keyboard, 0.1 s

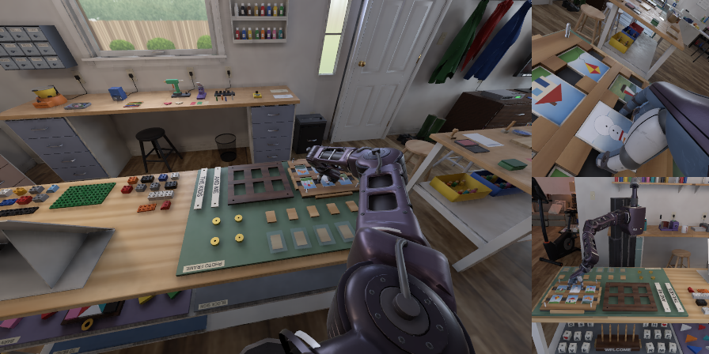R 271 533 595, -4 98 21, 99 0 15, 35, tips 12 6 105, 12 72 105, 5 37 57, -8 35 51, -18 34 46. Base. Camera 565, 0 65 76, 100 0 0

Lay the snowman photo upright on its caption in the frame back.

> x1 thumb -1 -3 0 index 0 4 0
